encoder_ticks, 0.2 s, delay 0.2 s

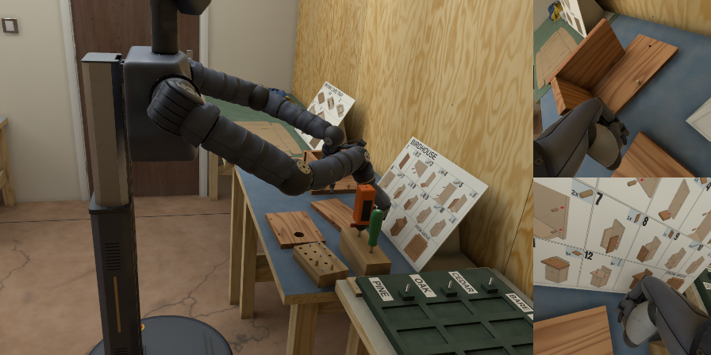R joints 58 10 -63 56 30 -74 72, 678 -80 47, -12 16 -98, 88 -45 -18, 0, tips 21 44 80, 18 46 124, 6 44 74, -10 40 66, -23 38 59. L joints 72 19 -92 63 60 -87 129, 624 149 46, -2 -28 -96, -18 -94 28, 0, tips 21 -44 80, 17 -47 124, 6 -43 75, -10 -40 66, -22 -39 60. Torso joints 745. Base. Camera 45 -1281 723, 21 90 -39, 98 -21 6
2710,2158,1329,2684,2385,1209,2871,0,21,44,80,18,46,124,6,44,74,-10,40,66,-23,38,59,2863,2260,1005,2766,2729,1063,3519,0,21,-44,80,17,-47,124,6,-43,75,-10,-40,66,-22,-39,60,745,0,0,2048

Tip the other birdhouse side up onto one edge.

2688,2135,1325,2636,2367,1257,2875,0,22,44,81,18,48,125,6,44,74,-10,40,66,-23,38,59,2832,2239,1001,2724,2708,1098,3514,0,21,-45,80,17,-48,125,6,-43,75,-10,-40,66,-22,-39,60,745,0,0,2048
